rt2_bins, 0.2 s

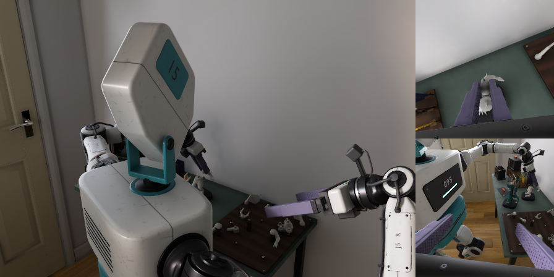R 335 -161 1072, -28 83 -48, 96 22 -18, 128. L 521 475 853, 49 5 -87, 6 -100 -2, 19. Camera -231 -671 1533, 52 77 -37, 83 -56 -1

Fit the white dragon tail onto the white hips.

0 128 128 128 128 128 128 0 128 130 119 129 128 130 255
